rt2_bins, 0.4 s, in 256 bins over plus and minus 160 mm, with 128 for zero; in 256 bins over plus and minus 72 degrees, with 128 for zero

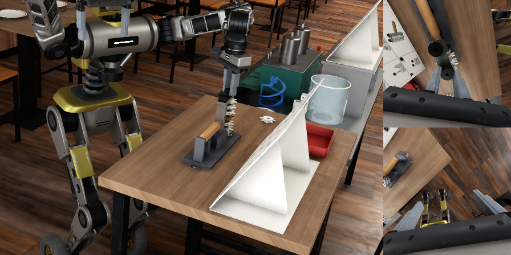R 444 -260 366, 0 0 -100, 0 -100 0, 110. L 506 146 171, 0 0 -100, -99 11 0, 26. Base. Camera 1618 -905 741, -70 58 -42, 60 80 10

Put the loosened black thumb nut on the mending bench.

0 128 128 128 128 128 128 0 128 128 128 128 128 206 223 128 128 128
